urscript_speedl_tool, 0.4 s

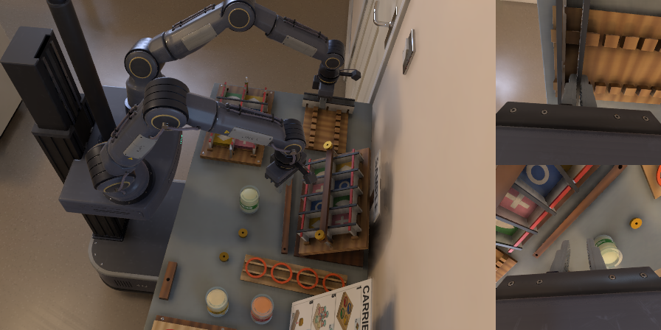R 114 1114 672, 0 100 0, -72 0 -69, 26. L 273 1207 1057, 0 100 0, -18 0 -98, 5. Base. Camera 1245, 1 83 55, 100 -1 0

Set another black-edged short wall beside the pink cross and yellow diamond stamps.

speedl(in_tool([0.000, 0.000, 0.000, 0.00, 0.00, 0.00]), a=5) # right
rq_move(194) # right
speedl(in_tool([-0.033, 0.027, -0.148, 0.00, 0.00, 0.00]), a=5) # left
rq_move(255) # left
set_base([0.000, 0.000, 0.000])
